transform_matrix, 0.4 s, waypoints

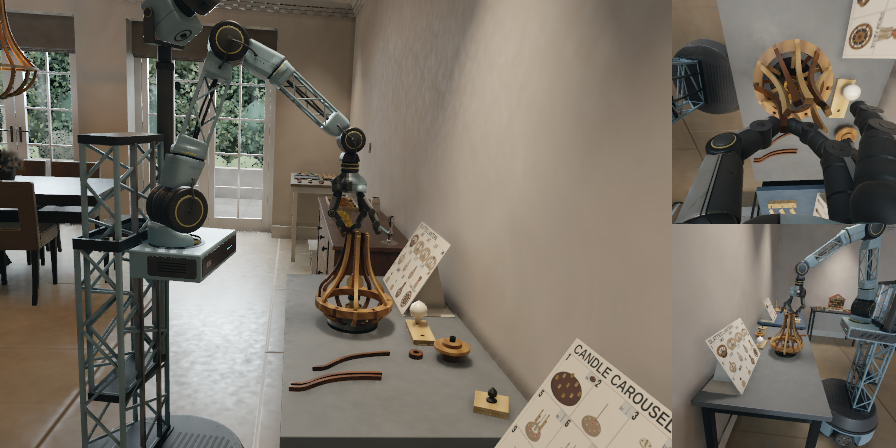R 550 203 333, 3 -4 -100, 99 10 2, 3, tips 0 -15 175, 30 95 176, 0 11 178, -30 95 176. Base. Camera 655 -1475 674, -8 98 -20, 99 10 5
matrix: -0.104 0.994 0.028 0.550 0.994 0.105 -0.040 0.203 -0.042 0.024 -0.999 0.333; gripper: 0.003; thumb: 0.000 -0.015 0.175; index: 0.030 0.095 0.176; middle: 0.000 0.011 0.178; ring: -0.030 0.095 0.176
base: 0.000 0.000 0.000

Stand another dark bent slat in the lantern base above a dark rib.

matrix: -0.103 0.994 0.037 0.551 0.994 0.105 -0.039 0.203 -0.043 0.032 -0.999 0.324; gripper: 0.000; thumb: 0.000 -0.005 0.171; middle: 0.000 -0.005 0.170
